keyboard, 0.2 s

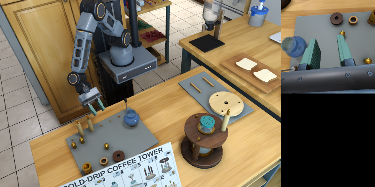R -254 782 717, 53 56 -63, -77 0 -64, 35. Base. Camera 1837, -5 69 72, 100 7 0

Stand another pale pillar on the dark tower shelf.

> a41 f11 w10
